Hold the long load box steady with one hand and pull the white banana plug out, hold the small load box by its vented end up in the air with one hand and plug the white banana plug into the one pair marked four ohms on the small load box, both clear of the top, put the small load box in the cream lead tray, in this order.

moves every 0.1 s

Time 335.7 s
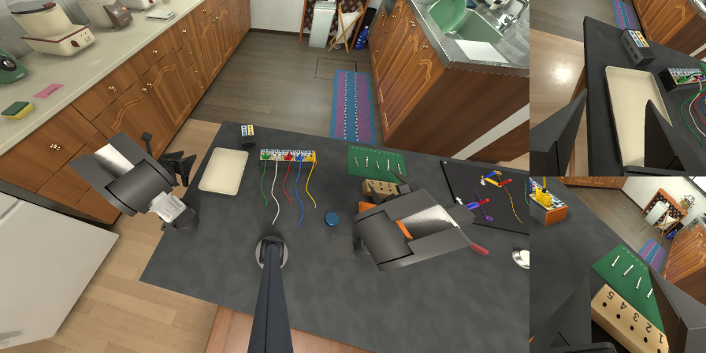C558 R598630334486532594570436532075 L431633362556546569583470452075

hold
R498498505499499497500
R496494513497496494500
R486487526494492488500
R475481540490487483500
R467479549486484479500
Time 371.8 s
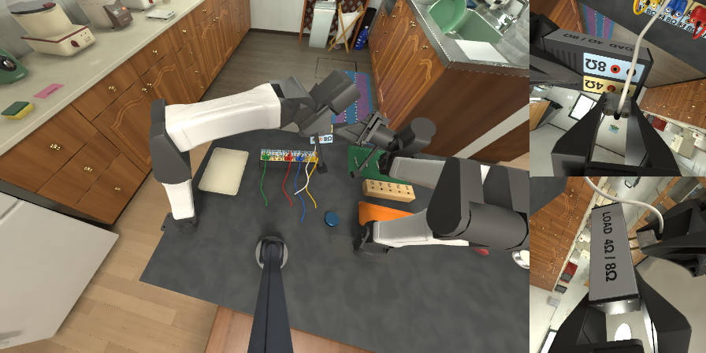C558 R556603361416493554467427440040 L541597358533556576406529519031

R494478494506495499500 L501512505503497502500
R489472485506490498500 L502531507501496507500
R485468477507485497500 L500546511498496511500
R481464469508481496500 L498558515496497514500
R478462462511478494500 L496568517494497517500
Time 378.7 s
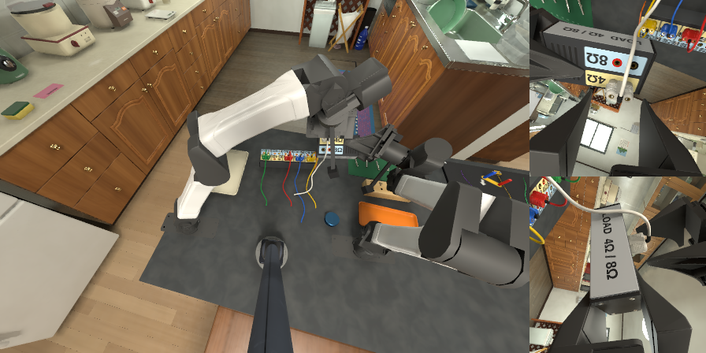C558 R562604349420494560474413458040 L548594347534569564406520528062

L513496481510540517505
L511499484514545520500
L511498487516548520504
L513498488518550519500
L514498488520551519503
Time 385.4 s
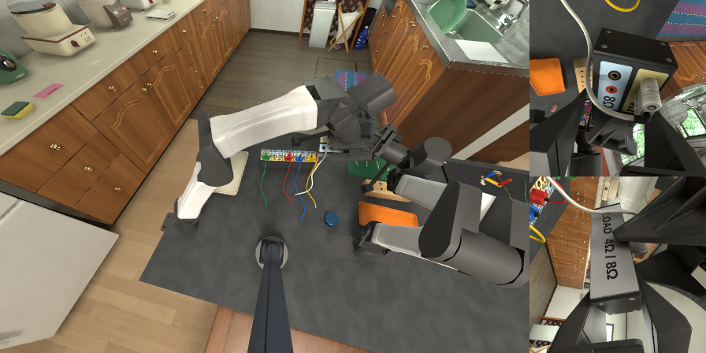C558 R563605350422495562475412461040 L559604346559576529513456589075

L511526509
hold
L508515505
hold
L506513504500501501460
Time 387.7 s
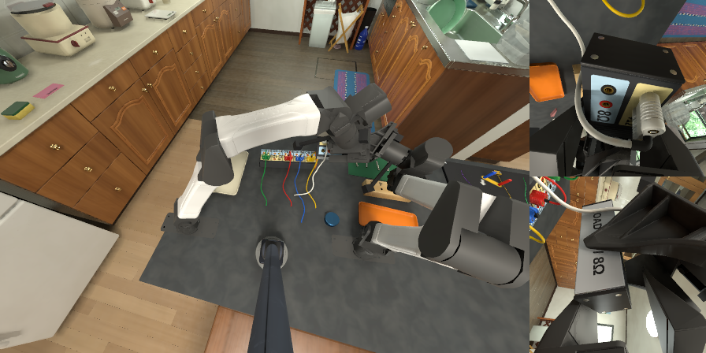C558 R564604349422495562475412461060 L560609348559576528514456589065

R526486493503502496500 L452480518501485491500
R532484493502505496500 L433485523497475492500
R533485492502506497500 L423487526494468492500
R525487491502505497500 L422487525493463491500
R518489492501503498500 L423488520492461490500
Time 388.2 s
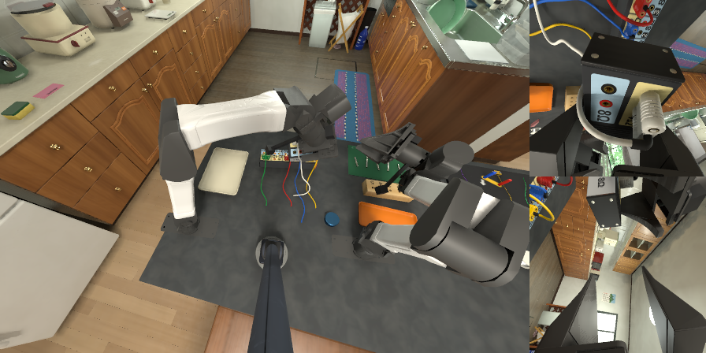C558 R574602348428496569469413462060 L535614352548581534493465593065

R510492494 L424491514491461490500
L422495510489461491500
L419502508488461493500
L417508507487461494500
L419514508487462494500
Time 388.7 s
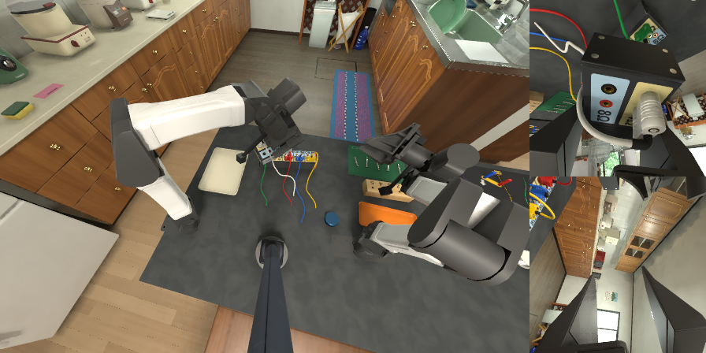C558 R576601347428497569469412463060 L507618357534585540453478585065

L424518509488462492500
L429523510488463491500
L433528509489463491500
L438533509490463490500
L443539509492463490500
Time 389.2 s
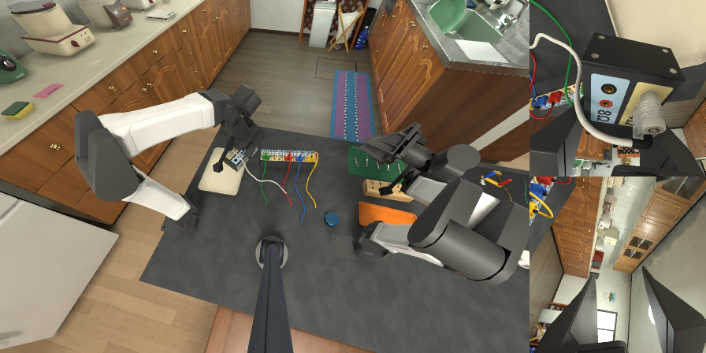C558 R576601347428497569469412464060 L478630359517591537420491559065

L448545510493463490500
L453549510494464490500
L464549510495468491500
L476547510497474492500
L489541509499483493500
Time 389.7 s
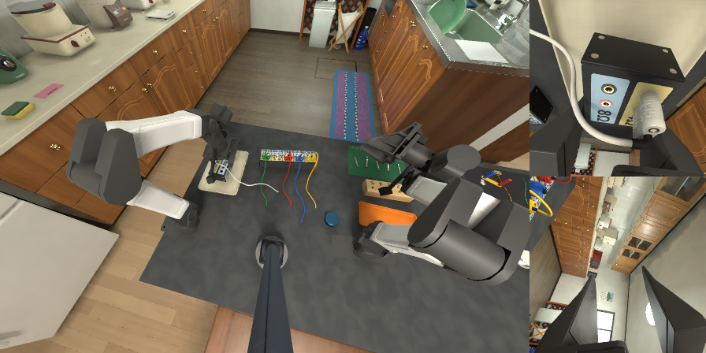C558 R576601347428497569469412463060 L459649359506595529403499524065

L499535509
L504527507502495495500
L506518506502497496500
L506511508
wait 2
L506511507503498497510
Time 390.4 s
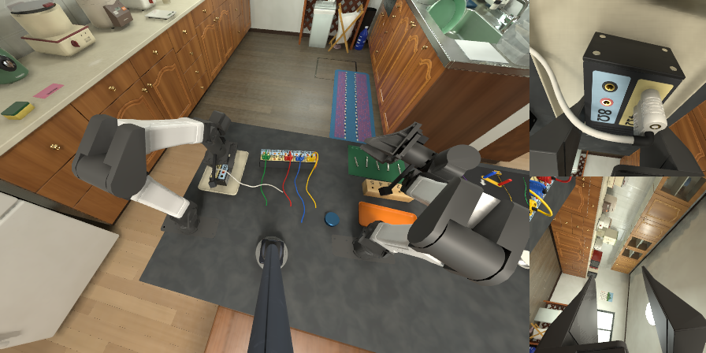C558 R576601347428497569469412463060 L458656358506596528402500519065

hold
L505510506
hold
L503497501500499498500
L502484499499499498500
L501470497
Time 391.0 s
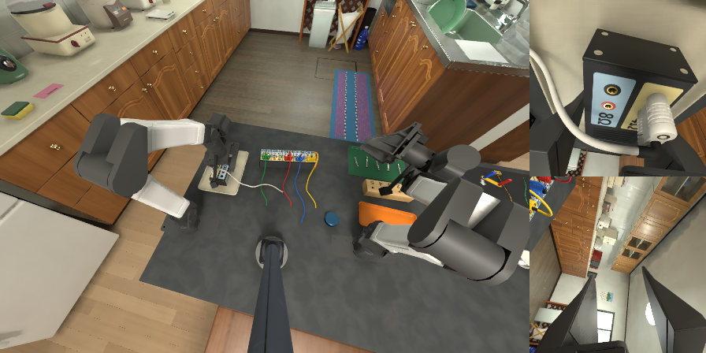C558 R576601347428497569469412463060 L459657359506596529402501519075

L501458496
L501446497500499499500
L500440494500500500500
L498440488
L496441484497499502500
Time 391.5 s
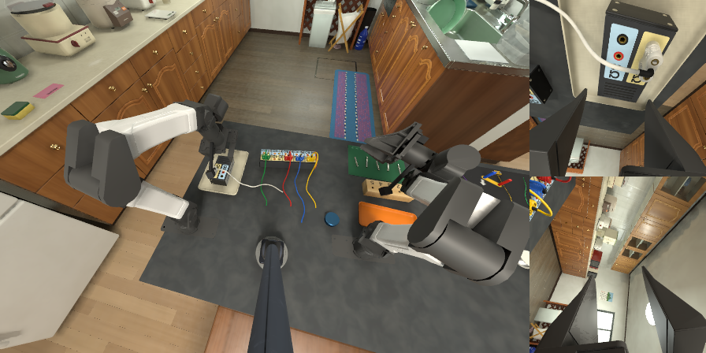C558 R576601347428497569469412463060 L460640361508594532402502519075

L494448482
L494458482
L494471484
hold
hold
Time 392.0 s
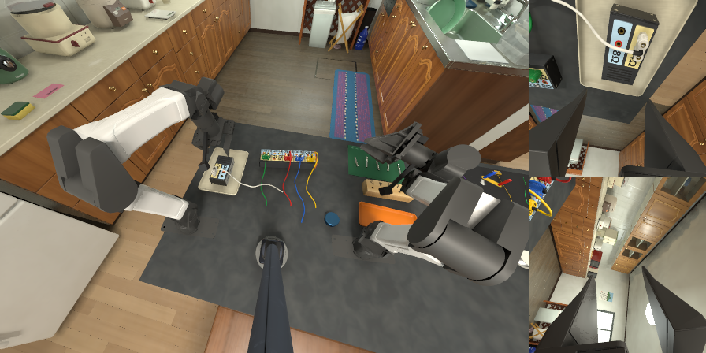C558 R576601347428497569469412463060 L458628357507595529402501519075

hold
hold
hold
hold
hold
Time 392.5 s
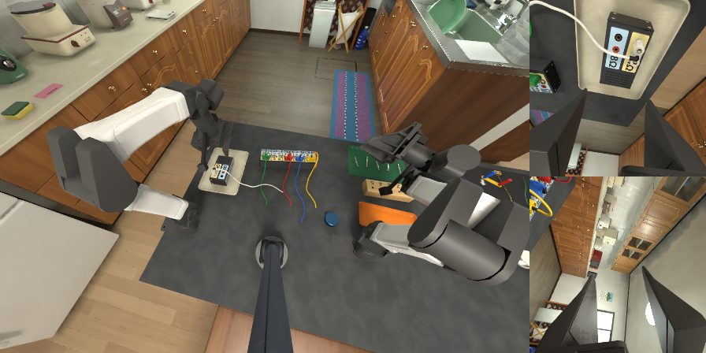C558 R576601347428497569469412463060 L458628356506596527402501519075

hold
hold
hold
hold
hold
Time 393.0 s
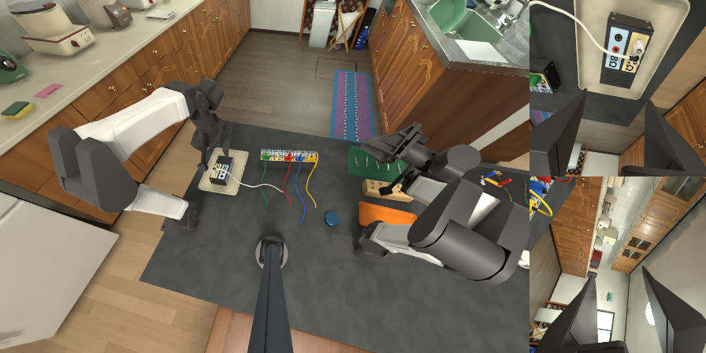C558 R576601347428497569469412463060 L458628356506596527402501519075

done
